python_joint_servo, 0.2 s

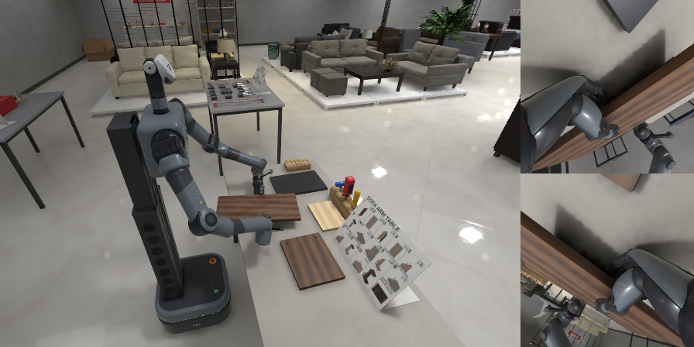R joints 15 40 -46 74 120 -45 77, 469 -101 787, 18 97 13, 4 13 -99, 46, tips 17 15 123, 26 78 125, 6 78 125, -15 78 121. L joints 28 15 -19 40 88 -80 66, 494 74 786, -18 -97 14, 3 13 99, 45, tips 17 -16 124, 26 -77 125, 6 -78 125, -15 -78 121. Torso joints 777. Base. Camera 216 -1145 1799, 18 81 -56, 97 -23 -1
right.servo_j([0.258, 0.699, -0.799, 1.290, 2.097, -0.782, 1.344])
right.gripper.move(0.046)
right.move_thumb(0.017, 0.015, 0.123)
right.move_index(0.026, 0.078, 0.125)
right.move_middle(0.006, 0.078, 0.125)
right.move_ring(-0.015, 0.078, 0.121)
left.servo_j([0.492, 0.262, -0.340, 0.701, 1.544, -1.402, 1.158])
left.gripper.move(0.045)
left.move_thumb(0.017, -0.016, 0.124)
left.move_index(0.026, -0.077, 0.125)
left.move_middle(0.006, -0.078, 0.125)
left.move_ring(-0.015, -0.078, 0.121)
torso.move(0.777)
base.move(0.000, 0.000, 0.000)

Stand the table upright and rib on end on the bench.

right.servo_j([0.256, 0.702, -0.799, 1.295, 2.097, -0.781, 1.346])
right.gripper.move(0.045)
right.move_thumb(0.017, 0.017, 0.123)
right.move_index(0.026, 0.076, 0.125)
right.move_middle(0.006, 0.077, 0.125)
right.move_ring(-0.015, 0.077, 0.121)
left.servo_j([0.495, 0.260, -0.339, 0.695, 1.544, -1.402, 1.156])
left.gripper.move(0.044)
left.move_thumb(0.017, -0.019, 0.124)
left.move_index(0.026, -0.076, 0.125)
left.move_middle(0.006, -0.076, 0.125)
left.move_ring(-0.015, -0.077, 0.121)
